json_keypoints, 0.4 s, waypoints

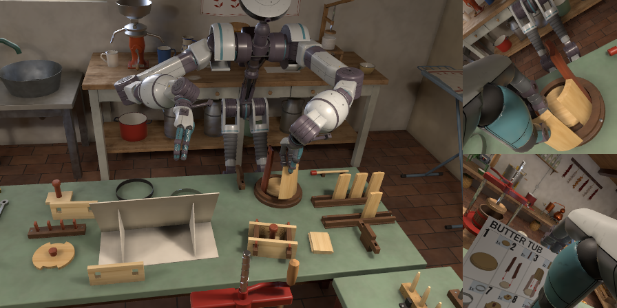R 777 -431 312, 39 -13 -91, 90 -15 40, 119, tips 21 -14 152, 30 130 154, 6 130 155. L 756 -9 207, 6 -1 -100, 99 13 6, 8, tips 21 -42 153, 34 -70 155, 9 -71 155. Base. Camera 2053 -515 1121, -83 17 -54, 17 98 5
{"right": {"points": [730.5, -414.9, 422.0, 714.0, -420.6, 284.4, 839.6, -440.9, 340.4], "thumb": [21.4, -13.6, 151.9], "index": [29.9, 129.6, 153.6], "middle": [5.8, 130.3, 154.5]}, "left": {"points": [749.5, -8.1, 326.8, 769.9, -7.0, 207.8, 742.7, -10.7, 206.2], "thumb": [21.4, -42.5, 153.1], "index": [33.9, -69.7, 155.1], "middle": [9.1, -71.1, 154.6]}, "base": [0.0, 0.0, 0.000]}

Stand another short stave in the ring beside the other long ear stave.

{"right": {"points": [730.4, -415.1, 421.9, 714.0, -420.6, 284.3, 839.5, -441.0, 340.3], "thumb": [21.2, -13.5, 151.9], "index": [30.0, 129.5, 153.6], "middle": [5.7, 130.2, 154.5]}, "left": {"points": [722.6, -29.5, 323.0, 738.4, -35.0, 203.8, 719.5, -28.3, 202.7], "thumb": [24.4, -65.7, 144.6], "index": [31.4, -57.4, 150.6], "middle": [8.0, -59.8, 149.4]}, "base": [0.1, 0.0, 0.000]}
